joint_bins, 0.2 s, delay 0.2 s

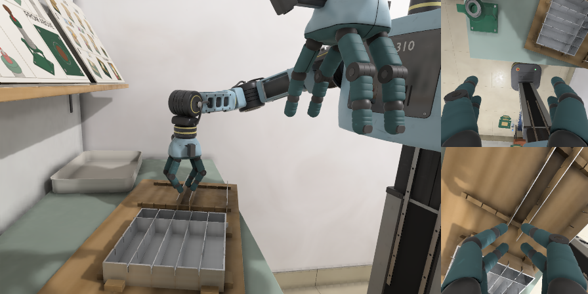R joints 55 52 -65 99 -111 89 28, 475 -251 85, 0 1 -100, -97 -25 0, 20, tips 19 -18 131, 19 18 131, -19 18 131, -19 -18 131. L joints 107 54 -81 124 -69 103 -17, 359 169 329, 0 0 -100, 0 -100 0, 112, tips 19 66 131, 19 -66 131, -19 -66 131, -19 66 131. Torso joints 730. Base. Camera 567 438 354, -26 -94 -22, -97 25 5

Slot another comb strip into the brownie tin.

123 135 132 125 130 123 147 45 128 128 128 128 128 128 128 128 128 128 128 128 128 128 128 128 128 128 128 255 128 128 128 128 128 128 128 128 128 128 128 128 128 128 128 128
